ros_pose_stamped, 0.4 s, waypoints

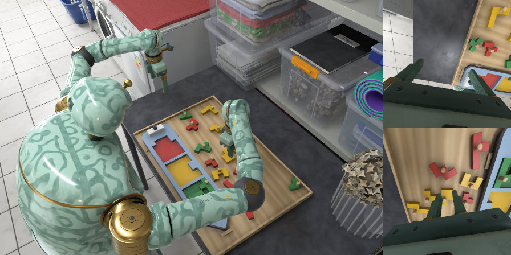R 576 -48 88, -1 -1 -100, -97 -26 2, 25. L 494 383 171, 0 0 -100, -1 -100 0, 110. Base. Camera 131 -606 1014, 30 60 -74, 85 -52 -7
right_pose: {position: {x: 0.5762, y: -0.0478, z: 0.0882}, orientation: {x: 0.793, y: -0.609, z: -0.003, w: 0.007}}
right_gripper: {position: 0.0255}
left_pose: {position: {x: 0.4940, y: 0.3826, z: 0.1707}, orientation: {x: 1.000, y: -0.003, z: 0.000, w: 0.001}}
left_gripper: {position: 0.1100}
base: {forward: 0.0000, left: 0.0000, turn_left: 0.000}

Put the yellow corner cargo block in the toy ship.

right_pose: {position: {x: 0.6382, y: -0.0093, z: 0.0640}, orientation: {x: 0.754, y: -0.657, z: 0.001, w: 0.000}}
left_pose: {position: {x: 0.4940, y: 0.3828, z: 0.1703}, orientation: {x: 1.000, y: -0.003, z: -0.001, w: 0.002}}
base: {forward: -0.0001, left: 0.0002, turn_left: 0.000}
